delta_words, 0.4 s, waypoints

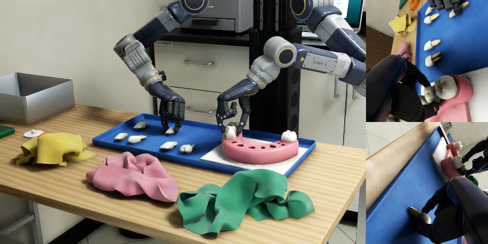R -55 538 1484, -5 93 -36, 89 -12 -44, 6, tips 15 31 125, 15 60 126, 6 44 74, -10 40 66, -21 39 60. L 108 486 1321, -9 97 -23, 99 6 -16, 15, tips 16 -26 124, 15 -68 125, 6 -45 63, -10 -43 56, -22 -42 51. Base. Camera 560, -1 33 94, 100 4 0

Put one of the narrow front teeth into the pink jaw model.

R right 1 up 14 cw 1 tipleft 2 close 6t501512497i502488496m500500497r500500497l500500497 L left 1 up 24 tipaway 1 ccw 2 tipright 1 open 9t500507500i500492500m500500502r500501501l501500500 B500500500
